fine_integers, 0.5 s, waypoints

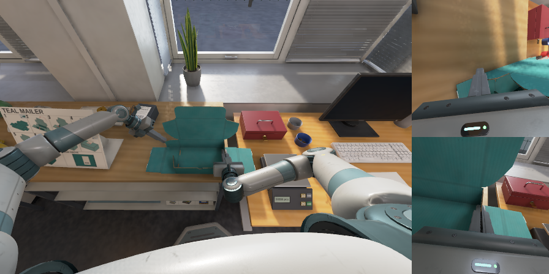R 512 -166 33, 88 -13 -45, -14 -99 0, 2. L 633 148 41, -1 -55 -83, -11 -83 55, 0. Base. Head -9 52. Camera 129 -11 680, 61 -9 -79, -15 -99 0
51150,-16624,3332,26092,-1890,16028,227,63307,14754,4078,25491,-1514,284,0,0,0,0,-1499,9068

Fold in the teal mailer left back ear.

51196,-16561,3076,26165,-1857,15915,0,57389,12188,3809,25223,-491,3662,32,13,3,-3,-1494,9060
